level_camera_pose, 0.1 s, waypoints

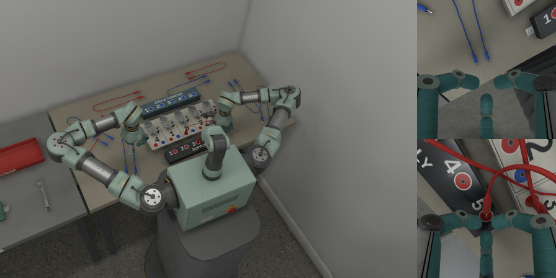R 230 1487 1100, 0 100 0, 50 0 87, 16, tips 0 -16 133, 14 8 133, -14 8 133. L -172 1353 881, 0 100 0, 90 0 44, 23, tips 0 20 132, 17 -10 132, -17 -10 132. Base. Camera 1540, 9 81 57, 99 -11 0
R557872525500600500550500587016t500500500i500500500m500500500 L457838470500600500590500544023t500500500i500500500m500500500 B500500500

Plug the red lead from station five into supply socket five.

R557870525500600500550500587007t500504500i496498500m504498500
